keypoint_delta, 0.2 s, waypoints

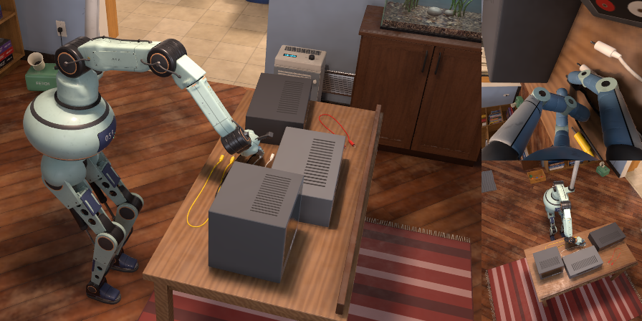R 94 1262 1855, 30 57 76, -20 82 -54, 29, tips 0 29 102, 16 10 146, -16 10 146. Base. Camera 1307, 2 58 81, 100 -3 0

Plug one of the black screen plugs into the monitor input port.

R498511503499504498501497502t500499499i500500500m500500500 B500500500
